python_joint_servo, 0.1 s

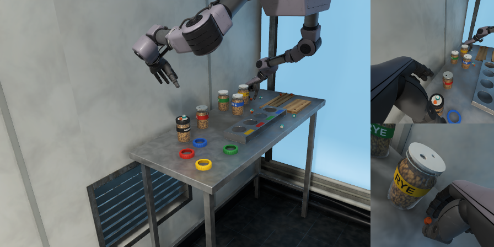R joints 0 18 68 39 -34 -30, 426 -400 23, 0 1 -100, 98 17 0, 21, tips 15 29 124, 22 64 125, 5 66 125, -11 40 66, -27 37 60. L joints -15 64 116 100 -61 -18, 351 331 321, -32 -38 -87, -77 64 0, 96, tips 15 12 123, 26 -105 124, 5 -106 125, -16 -106 122, -40 -102 103. Torso joints 742. Base. Camera -560 1260 687, 63 -67 -39, -75 -66 -7
right.servo_j([-0.008, 0.320, 1.183, 0.679, -0.599, -0.521])
right.gripper.move(0.021)
right.move_thumb(0.015, 0.029, 0.124)
right.move_index(0.022, 0.064, 0.125)
right.move_middle(0.005, 0.066, 0.125)
right.move_ring(-0.011, 0.040, 0.066)
right.move_little(-0.027, 0.037, 0.060)
left.servo_j([-0.257, 1.122, 2.020, 1.750, -1.059, -0.319])
left.gripper.move(0.096)
left.move_thumb(0.015, 0.012, 0.123)
left.move_index(0.026, -0.105, 0.124)
left.move_middle(0.005, -0.106, 0.125)
left.move_ring(-0.016, -0.106, 0.122)
left.move_little(-0.040, -0.102, 0.103)
torso.move(0.742)
base.move(0.000, 0.000, 0.000)

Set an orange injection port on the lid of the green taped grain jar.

right.servo_j([0.002, 0.314, 1.158, 0.687, -0.586, -0.539])
right.gripper.move(0.012)
right.move_thumb(0.015, 0.033, 0.124)
right.move_index(0.021, 0.060, 0.125)
right.move_middle(0.005, 0.061, 0.125)
right.move_ring(-0.011, 0.040, 0.067)
right.move_little(-0.027, 0.038, 0.060)
left.servo_j([-0.257, 1.121, 2.020, 1.750, -1.060, -0.318])
